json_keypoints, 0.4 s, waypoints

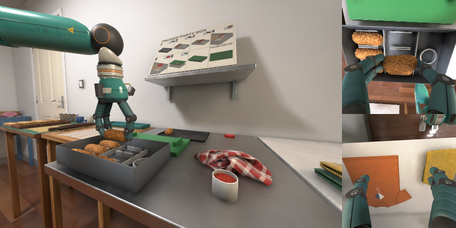R 379 -493 236, 0 0 -100, 0 100 0, 126, tips 0 -75 146, 12 74 147, -12 74 147. L 407 306 86, 10 4 -99, -2 -100 -4, 68, tips 0 46 146, 12 -38 146, -12 -41 147. Base. Head 24 4. Camera 178 37 161, 91 40 -7, 40 -92 0
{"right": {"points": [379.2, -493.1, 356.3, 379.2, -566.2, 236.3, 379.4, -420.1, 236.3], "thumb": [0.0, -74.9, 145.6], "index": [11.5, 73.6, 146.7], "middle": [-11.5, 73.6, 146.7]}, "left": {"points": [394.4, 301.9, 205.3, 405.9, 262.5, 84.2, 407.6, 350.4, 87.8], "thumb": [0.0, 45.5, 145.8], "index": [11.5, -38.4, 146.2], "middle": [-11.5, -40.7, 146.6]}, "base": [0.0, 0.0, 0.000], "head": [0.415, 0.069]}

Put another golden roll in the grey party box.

{"right": {"points": [379.2, -493.1, 356.4, 379.1, -566.2, 236.4, 379.3, -420.1, 236.3]}, "left": {"points": [394.6, 301.8, 199.0, 406.5, 270.1, 78.2, 407.9, 343.0, 81.2], "thumb": [0.0, 38.5, 145.8], "index": [11.5, -35.8, 146.0], "middle": [-11.5, -35.7, 146.6]}, "base": [0.1, 0.1, 0.000]}
